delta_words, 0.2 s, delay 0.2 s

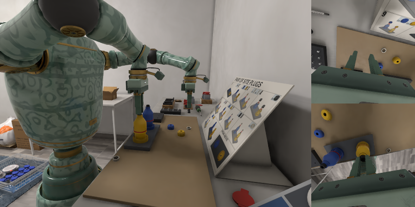R -63 155 569, 0 100 0, -19 0 -98, 15. L 181 191 815, 0 100 0, -19 0 -98, 35. Camera 303, 0 22 98, 100 1 0

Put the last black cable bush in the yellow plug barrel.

R right 1 down 3 away 1 tipaway 0 close 14 L right 0 tipaway 0
